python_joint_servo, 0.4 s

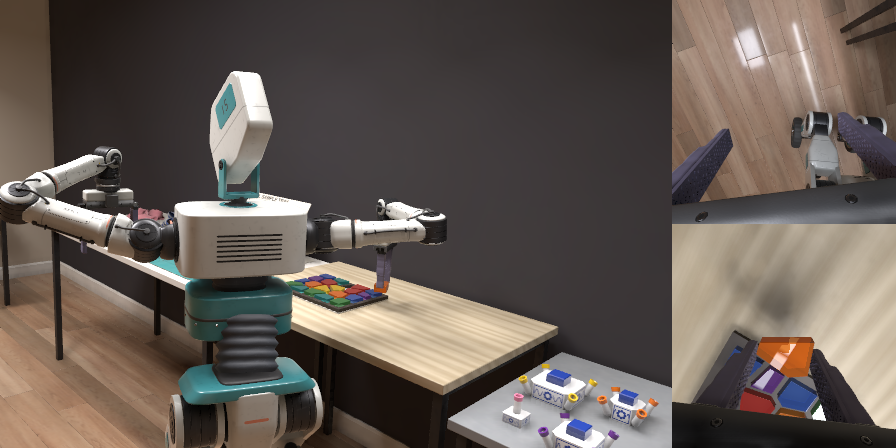R joints 75 113 -72 113 -83 92 -46, 252 -548 88, -1 0 -100, -73 68 1, 64. L joints 142 72 -111 121 -61 107 -115, 320 320 227, 0 0 -100, 24 -97 0, 128. Torso joints 279. Base. Camera -1487 363 656, 91 -38 -19, -37 -93 5
right.servo_j([1.306, 1.965, -1.251, 1.970, -1.451, 1.609, -0.797])
right.gripper.move(0.064)
left.servo_j([2.484, 1.253, -1.932, 2.115, -1.067, 1.861, -2.011])
left.gripper.move(0.128)
torso.move(0.279)
base.move(0.000, 0.000, 0.000)

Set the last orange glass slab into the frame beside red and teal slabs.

right.servo_j([1.246, 1.548, -1.099, 1.729, -1.554, 1.717, -0.468])
right.gripper.move(0.056)
left.servo_j([2.486, 1.252, -1.931, 2.112, -1.064, 1.864, -2.013])
torso.move(0.278)
